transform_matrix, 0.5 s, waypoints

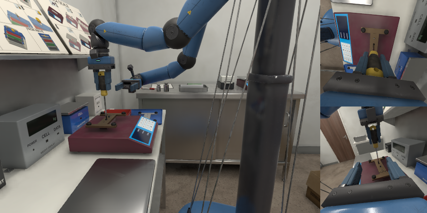R 473 -252 211, 40 91 -6, 91 -40 0, 70. L 556 -99 241, 0 0 -100, 94 -35 0, 32. Base. Camera 463 740 363, -16 -96 -25, -99 17 -1
right matrix: 0.025 0.915 0.403 0.473 0.056 -0.404 0.913 -0.252 0.998 0.000 -0.061 0.211; gripper: 0.070
left matrix: 0.345 0.938 -0.002 0.556 0.938 -0.345 0.003 -0.099 0.002 -0.003 -1.000 0.241; gripper: 0.032
base: 0.000 0.000 0.000

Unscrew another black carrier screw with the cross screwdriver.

right matrix: 0.024 0.915 0.403 0.473 0.056 -0.404 0.913 -0.252 0.998 0.000 -0.061 0.211
left matrix: -0.494 0.870 0.005 0.555 0.870 0.494 0.003 -0.098 0.000 0.005 -1.000 0.237; gripper: 0.000
